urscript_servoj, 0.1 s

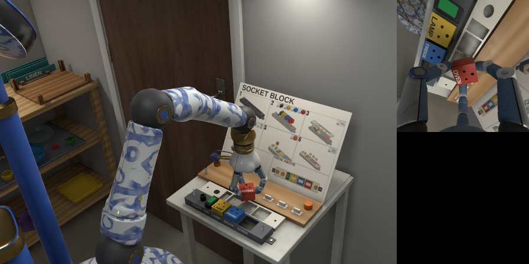R joints -22 25 -11 101 6 55 -6, 508 106 81, 1 1 -100, 97 24 1, 48, tips 0 -32 146, 28 17 146, -27 16 146. Torso joints 495. Base. Camera -102 -731 934, 41 75 -52, 84 -53 -10
servoj([-0.3765, 0.4279, -0.1881, 1.7564, 0.1022, 0.9572, -0.1007])
rq_move(168)
set_thumb([0.000, -0.032, 0.146])
set_index([0.028, 0.017, 0.146])
set_middle([-0.027, 0.016, 0.146])
set_torso([0.495])
set_base([0.000, 0.000, 0.0000])

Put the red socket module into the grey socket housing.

servoj([-0.4156, 0.3422, -0.3010, 1.8704, 0.1294, 0.9445, 0.2791])
rq_move(195)
set_thumb([0.000, -0.021, 0.143])
set_index([0.015, 0.008, 0.141])
set_middle([-0.013, 0.008, 0.141])
